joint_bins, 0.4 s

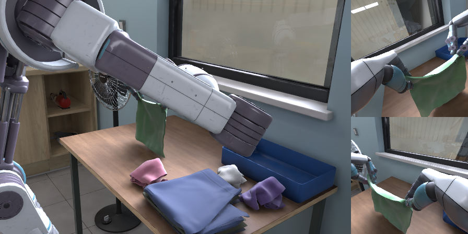R joints 67 39 -77 127 21 -57 85, 552 105 243, 5 50 -87, 95 25 20, 0, tips 20 46 154, 28 60 154, 6 60 153. L joints 23 85 -35 131 22 -29 72, 548 316 231, 26 -25 -93, -94 14 -30, 0, tips 20 -46 154, 28 -63 155, 7 -60 154. Torso joints 538. Base. Camera -205 -988 619, 56 77 -31, 81 -59 2

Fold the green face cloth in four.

126 125 126 111 131 141 122 0 128 128 128 128 128 128 128 128 128 139 109 120 112 142 126 102 0 128 128 128 128 128 128 128 128 128 128 128 128 128
